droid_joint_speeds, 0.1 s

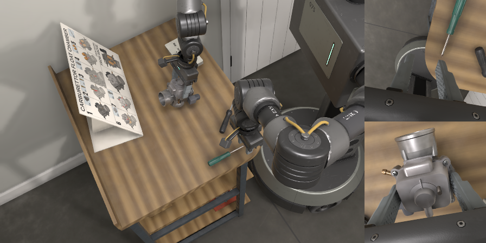R joints 107 19 -117 108 -61 -10 -17, 558 -132 883, 31 7 -95, 24 -97 1, 72. L joints 114 26 -113 128 -68 10 22, 422 182 922, 0 1 -100, 22 -98 -1, 33. Torso joints 672. Base. Camera 623 654 1989, -3 -50 -86, -96 26 -12

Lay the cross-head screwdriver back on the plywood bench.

[-0.02, -0.16, -0.01, -0.33, -0.14, 0.41, -0.12, 0.44, 0.00, 0.01, 0.00, 0.00, 0.00, 0.00, 0.00, 0.70, 0.000, 0.000, 0.000, 0.00]
